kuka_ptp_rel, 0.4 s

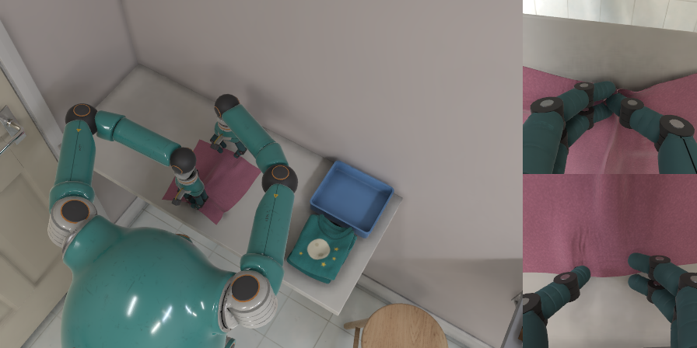R joints 109 17 -75 53 88 -85 -26, 575 71 838, 0 3 -100, 10 99 3, 36, tips 0 -27 146, 12 25 147, -12 25 147. L joints 96 56 -78 127 81 -81 -4, 372 95 815, -1 -3 -100, 10 99 -3, 0, tips 0 5 142, 12 -3 144, -12 -4 145. Torso joints 413. Base. Camera -254 -399 2280, 47 20 -86, 40 -92 1

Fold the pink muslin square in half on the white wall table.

R: PTP_REL {A1 0.04, A2 0.09, A3 0.09, A4 0.14, A5 -0.01, A6 -0.11, A7 0.06}
R: GRIP(35.0)
